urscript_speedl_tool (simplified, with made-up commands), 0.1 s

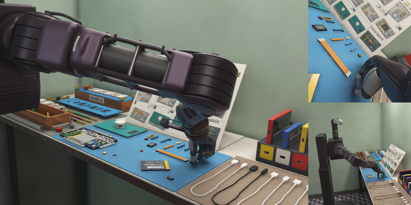R 134 388 858, -1 100 0, 49 1 87, 9, tips 14 24 91, 14 55 92, 5 37 62, -9 34 55, -18 33 50. Base. Camera 387, 1 24 97, 100 -3 0

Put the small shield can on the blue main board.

speedl(in_tool([0.000, 0.000, 0.000, 0.00, 0.00, 0.00]), a=5)
rq_move(230)
set_thumb([0.000, 0.026, 0.000])
set_index([0.007, -0.026, 0.000])
set_middle([0.000, 0.000, 0.000])
set_ring([0.000, 0.000, 0.000])
set_little([0.000, 0.000, 0.000])
set_base([0.000, 0.000, 0.00])
